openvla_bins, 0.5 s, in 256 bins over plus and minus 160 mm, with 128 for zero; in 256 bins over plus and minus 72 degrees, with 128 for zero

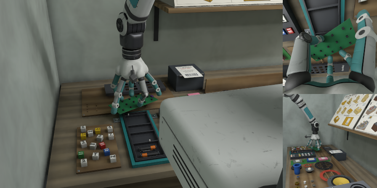R -31 15 874, -1 89 46, -64 -36 68, 62, tips 0 -39 146, 97 -31 141, 22 32 146, -22 32 146, -95 -31 142. Base. Camera 1289, 0 -89 -46

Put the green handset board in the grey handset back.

137 150 86 129 70 97 76 128 128 128 125 129 129 128 128 128 128 128 128 131 129 129 128 128 128
